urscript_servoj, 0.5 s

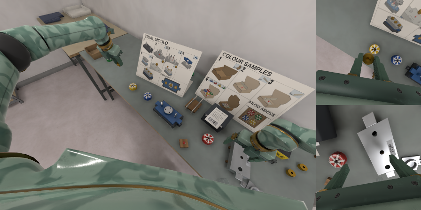R joints 92 73 -125 130 -137 73 -107, 294 -319 92, -1 1 -100, -50 -87 -1, 102. L joints 94 44 -100 64 113 -74 27, 633 352 216, 29 -7 -95, -25 -97 -1, 27. Torso joints 389. Base. Camera 119 13 614, 55 11 -83, 19 -98 0
servoj([1.5995, 1.2762, -2.1875, 2.2657, -2.3902, 1.2674, -1.8615]) # right
rq_move(19) # right
servoj([1.6440, 0.7602, -1.7524, 1.1155, 1.9685, -1.2932, 0.4723]) # left
rq_move(193) # left
set_torso([0.389])
set_base([0.000, 0.000, 0.0000])

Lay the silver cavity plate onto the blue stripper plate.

servoj([1.5934, 1.4365, -2.1970, 2.2723, -2.4025, 1.2615, -2.2032]) # right
servoj([1.6490, 0.7626, -1.7528, 1.1210, 1.9688, -1.2970, 0.4770]) # left
rq_move(255) # left
set_torso([0.387])
